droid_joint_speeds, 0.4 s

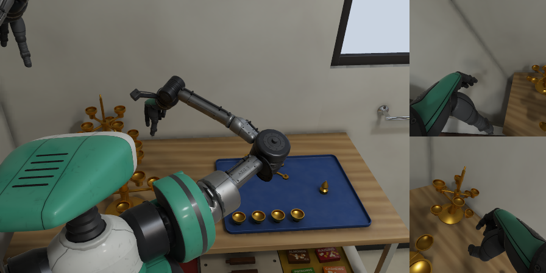R joints 125 84 -95 113 82 -71 45, 523 -349 225, 4 18 -98, 98 -19 1, 24, tips 15 19 124, 16 73 125, 7 43 73, -10 41 66, -21 39 59. L joints 156 -3 -81 41 83 -113 54, 478 -4 586, 11 3 -99, -95 -28 -12, 96, tips 15 12 123, 21 -106 124, 4 -106 125, -13 -107 122, -28 -104 102. Torso joints 187. Base. Camera -484 89 967, 68 -44 -58, -54 -84 1

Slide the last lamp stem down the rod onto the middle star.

[-0.14, 0.73, 0.05, 0.23, -0.16, 0.11, 0.15, 0.71, -0.002, -0.017, 0.005, -0.002, 0.022, 0.004, 0.001, 0.000, 0.003, 0.000, 0.001, 0.004, -0.001, -0.001, 0.002, 0.00, 0.00, 0.00, 0.00, 0.00, 0.00, 0.00, 0.00, 0.000, 0.000, 0.000, 0.000, 0.000, 0.000, 0.000, 0.000, 0.000, 0.000, 0.000, 0.000, 0.000, 0.000, 0.000, 0.000, 0.000, 0.000, 0.000]
